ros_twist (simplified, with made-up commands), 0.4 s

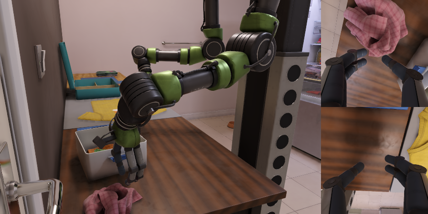R 342 -263 122, 0 0 -100, 19 -98 0, 42, tips 0 -30 146, 12 29 147, -12 29 147. L 538 257 87, -1 0 -100, 37 -93 0, 30, tips 0 24 145, 12 -23 146, -12 -23 146. Base. Camera 627 792 425, -31 -91 -28, -95 32 1

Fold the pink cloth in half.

right_twist: {linear: {x: -0.001, y: -0.001, z: 0.000}, angular: {x: 0.00, y: 0.00, z: 0.00}}
right_gripper: {position: 0.043}
right_thumb: {thumb_x: 0.000, thumb_y: 0.000, thumb_z: 0.000}
right_index: {index_x: 0.000, index_y: 0.000, index_z: 0.000}
right_middle: {middle_x: 0.000, middle_y: 0.000, middle_z: 0.000}
left_twist: {linear: {x: -0.016, y: -0.034, z: -0.120}, angular: {x: 0.01, y: 0.01, z: 0.33}}
left_gripper: {position: 0.029}
left_thumb: {thumb_x: 0.000, thumb_y: 0.003, thumb_z: 0.002}
left_index: {index_x: 0.000, index_y: -0.002, index_z: 0.001}
left_middle: {middle_x: 0.000, middle_y: -0.003, middle_z: 0.001}
cmd_vel: {linear: {x: 0.000, y: 0.000}, angular: {z: 0.000}}
